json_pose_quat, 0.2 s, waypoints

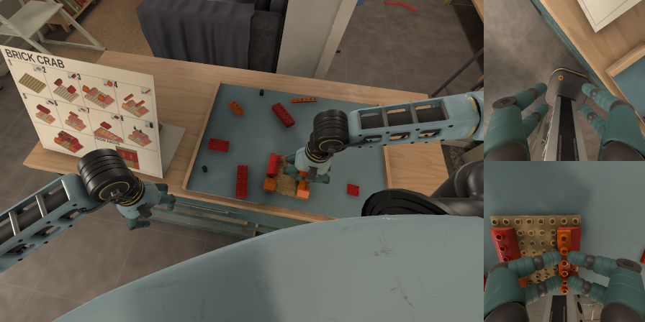R 291 -271 865, 0 0 -100, -54 -84 0, 6, tips 19 -11 108, 19 11 108, -19 11 108, -19 -11 108. L 318 143 896, 0 0 -100, 31 -95 0, 49, tips 18 33 131, 19 -33 131, -19 -33 131, -19 33 131. Base. Head -19 63. Camera 112 -21 1446, 43 -15 -89, -33 -95 0
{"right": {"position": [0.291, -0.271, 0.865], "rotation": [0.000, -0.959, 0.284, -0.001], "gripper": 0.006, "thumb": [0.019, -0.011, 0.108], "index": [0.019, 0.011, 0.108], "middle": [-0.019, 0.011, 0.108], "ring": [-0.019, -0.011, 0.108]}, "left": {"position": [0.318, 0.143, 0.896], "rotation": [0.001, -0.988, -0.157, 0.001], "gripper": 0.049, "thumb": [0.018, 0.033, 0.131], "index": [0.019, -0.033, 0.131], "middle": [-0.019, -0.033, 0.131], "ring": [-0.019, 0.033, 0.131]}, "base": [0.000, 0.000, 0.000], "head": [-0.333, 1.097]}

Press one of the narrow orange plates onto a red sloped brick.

{"right": {"position": [0.289, -0.270, 0.863], "gripper": 0.002, "thumb": [0.019, -0.009, 0.108], "index": [0.019, 0.008, 0.106], "middle": [-0.019, 0.009, 0.107], "ring": [-0.019, -0.009, 0.107]}, "left": {"position": [0.318, 0.143, 0.897], "gripper": 0.050, "index": [0.019, -0.033, 0.130]}}
